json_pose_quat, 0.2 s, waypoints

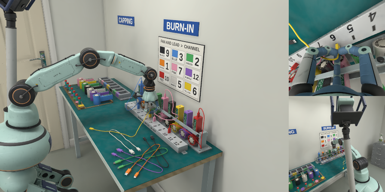R 615 -165 64, 0 -5 -100, 86 50 -3, 1, tips 0 -5 132, 10 6 132, -6 5 132. Base. Camera -39 -1264 683, 45 81 -37, 87 -49 -1
{"arm": {"position": [0.615, -0.165, 0.064], "rotation": [0.011, 0.499, 0.866, -0.021], "gripper": 0.001, "thumb": [0.000, -0.005, 0.132], "index": [0.010, 0.006, 0.132], "middle": [-0.006, 0.005, 0.132]}, "base": [0.000, 0.000, 0.000]}

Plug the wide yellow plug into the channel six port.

{"arm": {"position": [0.614, -0.165, 0.056], "rotation": [0.008, 0.499, 0.866, -0.023], "gripper": 0.000, "thumb": [0.000, 0.000, 0.129], "index": [0.002, 0.001, 0.128], "middle": [0.002, 0.000, 0.127]}}
